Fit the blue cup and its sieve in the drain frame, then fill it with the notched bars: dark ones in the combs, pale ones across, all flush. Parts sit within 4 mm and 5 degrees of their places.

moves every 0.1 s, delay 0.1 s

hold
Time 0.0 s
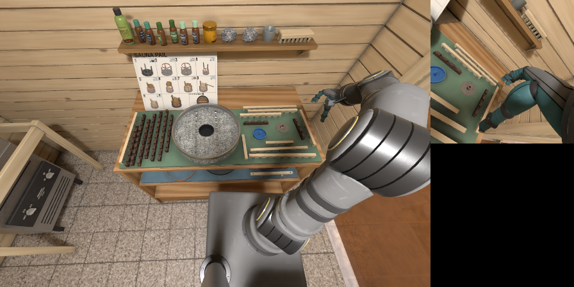C558 R597614356500600500504500600081t513490603i520589604m505590605e550545273 E502558

hold
Ri501500500
Rm501500500
Ri502500500m502500500
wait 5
B504496504
B512488513
B520481522
B521479524
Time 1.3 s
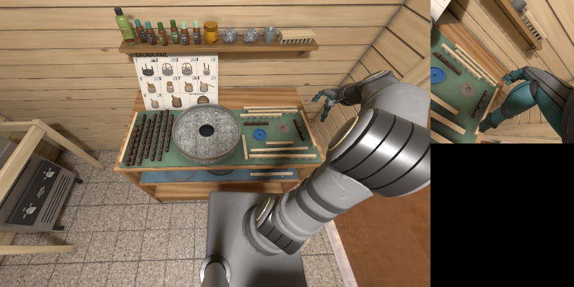C558 R597614358500600500503500600081t513490603i520589604m505590605e551545275 E502558

B514486516
R499499499
hold
hold
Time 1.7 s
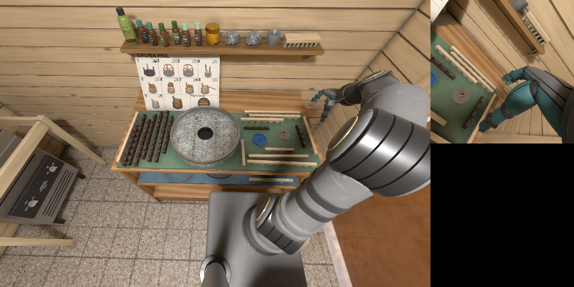C558 R597616356500600500505500600081t513490603i520589604m505590605e549546273 E502558

hold
R498503506499502500500t500501500i500497501m500499500
R494506512498504500500t500506501i500491501m500493500
R486514524495509501500t500511501i500486501m500488500
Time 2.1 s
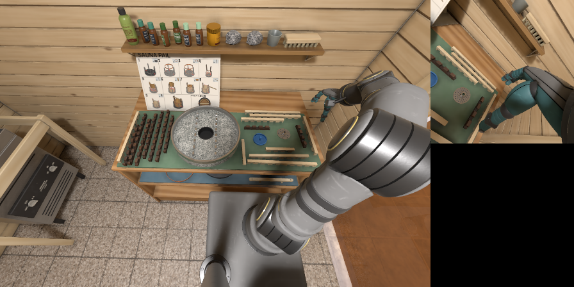C558 R597615357500600500505500600081t513490603i520588604m505589605e550546274 E502558

R478523533491515501500t500515501i500488500m500488500
R466531537488524502500t500513500i500490500m500488500
R456537535488531503500t500512500i500489500m500488500
R448540524491536502500t500512500i500489500m500488500
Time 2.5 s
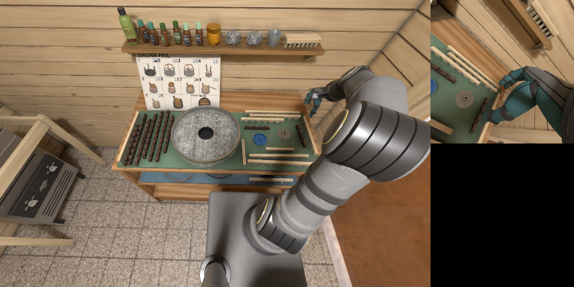C558 R592621365498600492518508598058t513504605i520573605m505576605e550548280 E502558

R443543511496539501500t500512500i500489500m500488500
R442546497501538498500t500511500i500492500m500488500
R444548487506535496500t500509500i500494500m500495500
R449550481508529494500t500503500i500495500m500495500
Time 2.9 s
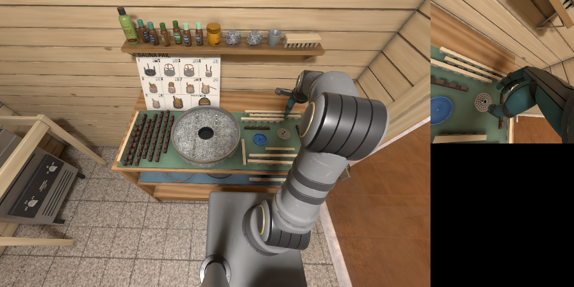C558 R575634370492599486553516583030t513518605i520560606m505561605e543549287 E502558

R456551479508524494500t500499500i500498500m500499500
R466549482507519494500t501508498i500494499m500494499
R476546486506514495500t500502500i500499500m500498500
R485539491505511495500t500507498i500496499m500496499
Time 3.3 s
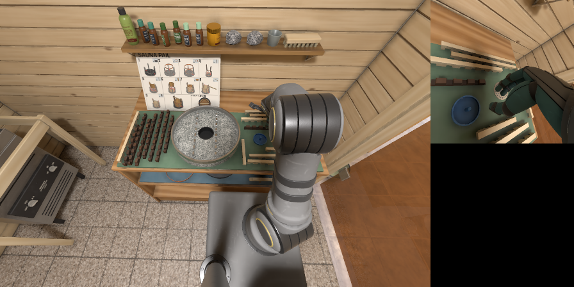C558 R561650365495600495575507566021t513522604i520555605m505556605e531551289 E502558

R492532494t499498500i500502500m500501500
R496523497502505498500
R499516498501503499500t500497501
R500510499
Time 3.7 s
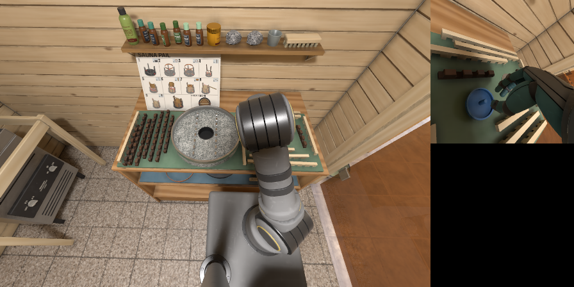C558 R558661362499600499581501558017t513525604i520554605m505555605e520557294 E502558

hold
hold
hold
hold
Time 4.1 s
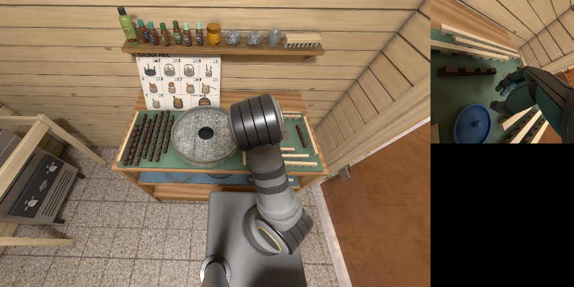C558 R557663362500600500582500557019t513523604i520555605m505555605e517559296 E502558

R498497499
R495494496
R487493489
R480495482
R478501480
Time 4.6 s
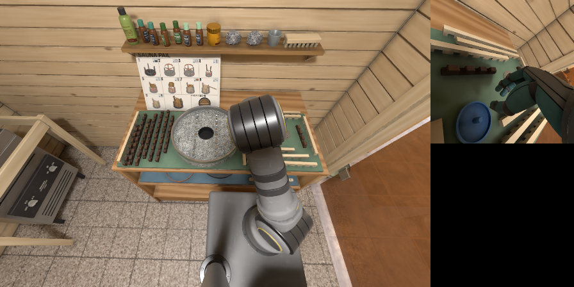C558 R555662360500600500582500557019t513523604i520555605m505555605e517558294 E502558

R481506482
R488508488
R493508494
hold
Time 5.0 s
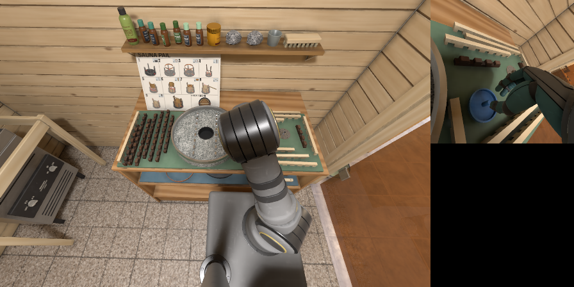C558 R549663355500600500582500557019t513523604i520555605m505555605e513557290 E502558

hold
R500501500
hold
R501500500
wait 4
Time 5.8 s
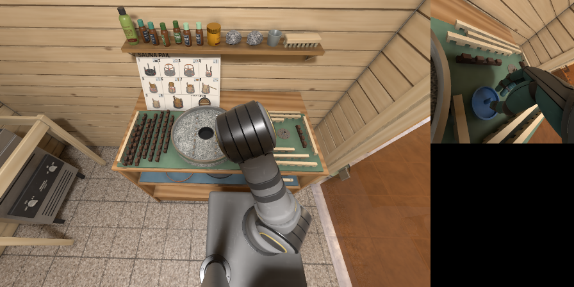C558 R549664355500600500582500557019t513523604i520555605m505555605e512558290 E502558

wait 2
R501503501
R501508501
R501513501
R501517500
R501516500
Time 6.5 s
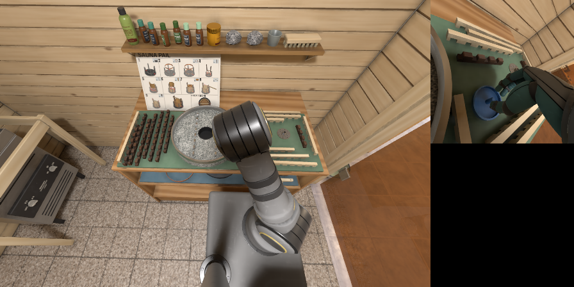C558 R549667355500600500582500557019t513523604i520555605m505555605e511559291 E502558

R501514500
R501509500
hold
hold
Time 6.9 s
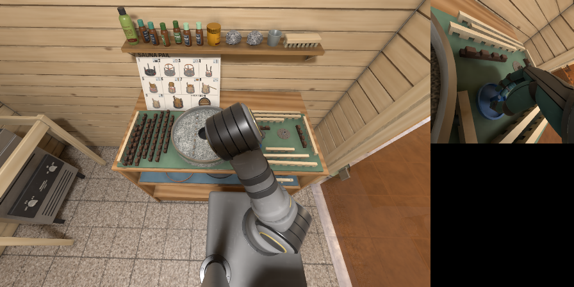C558 R549671355500600500582500557019t513523604i520555605m505555605e508563294 E502558

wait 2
Rt500505500i500495500m500495500
hold
Rt500505500i500495500m500495500
Rt500504500i500495500m500495500
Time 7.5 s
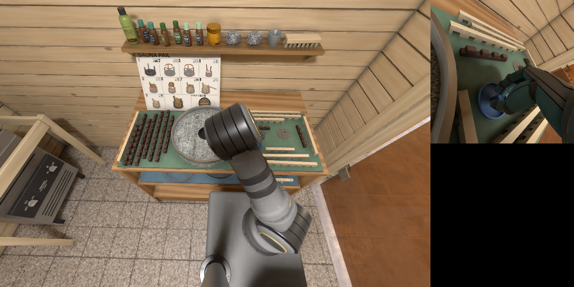C558 R549671355500600500582500557013t513527604i520552605m505552605e507563294 E502558

Rt500504500i500495500m500495500
Rt500504500i500495500m500495500
Rt500501500i500494500m500497500
Rt500502499i500498499m500499499
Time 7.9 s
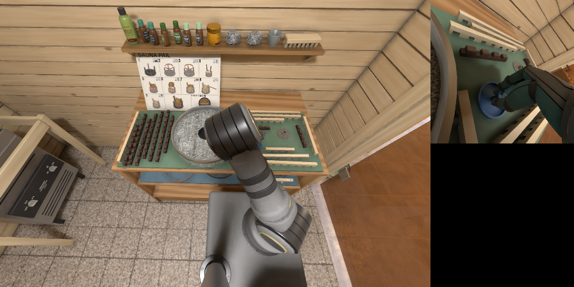C558 R549671355500600500582500557005t513530605i520547606m505547606e507563294 E502558

Rt500507497i499498498m500497498
Rt501512496i499497498m500495497
Rt501509497i499498499m500496498
Ri499497499
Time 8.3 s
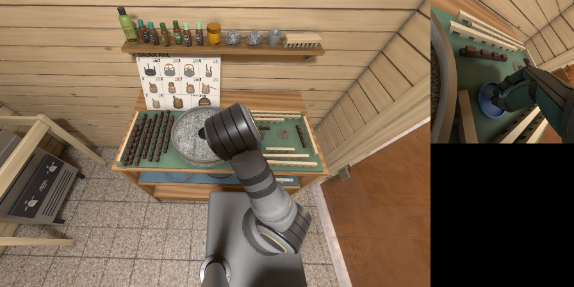C558 R549671355500600500582500557002t513531604i520546605m506546605e507563294 E502558

Ri499496499
hold
hold
hold
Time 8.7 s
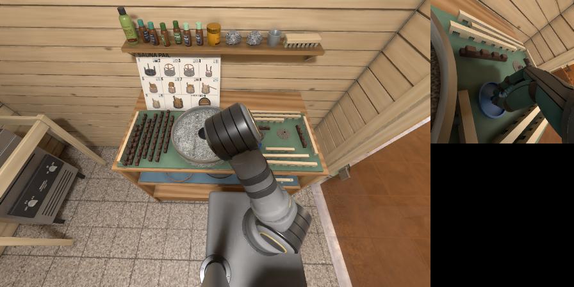C558 R549671355500600500582500557002t513532604i520546605m506547605e507563294 E502558

R501497500
R501493500
R500483500
R499470500
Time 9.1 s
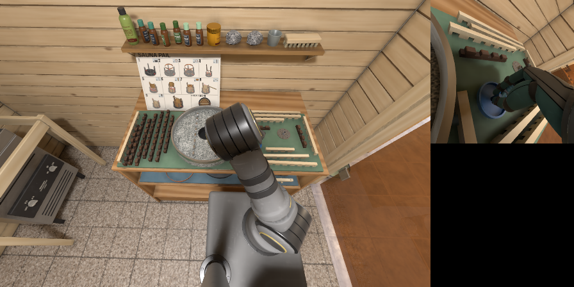C558 R549670355500600500582500557002t513532604i520546606m506547605e508562294 E502558

R493457502
R484448504500500499500
R469448507t500509497i499496498
R451454510t500510497i498495498m499495498
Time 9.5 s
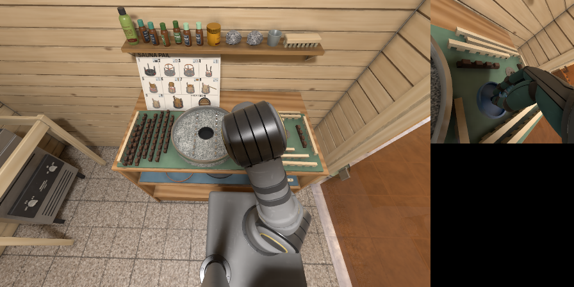C558 R546658356500600500582500557002t513532604i520546606m506547605e514555287 E502558

R435465513500500500500t501511496
R423477516m499494497
R416488517
R412495517
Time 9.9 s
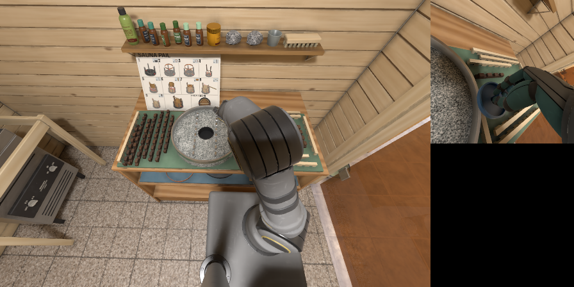C558 R527647360501600501582499557001t513533604i520546605m505546605e516551281 E502558

R413501517
R416507516t500510497i499493498
R429517514
R446527510
